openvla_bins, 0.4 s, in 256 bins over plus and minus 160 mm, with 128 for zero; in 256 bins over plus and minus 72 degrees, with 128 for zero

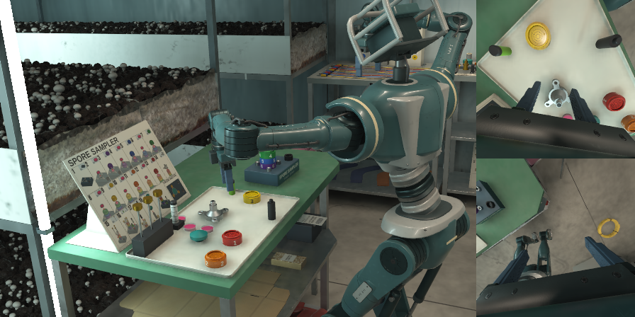R 478 -324 2152, 6 94 33, 72 -27 64, 110. L -33 78 1838, 11 93 35, 23 32 -92, 57. Base. Camera 1653, -6 -94 -34

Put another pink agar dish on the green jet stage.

128 128 128 128 128 128 255 98 165 73 126 109 125 126 128 128 128
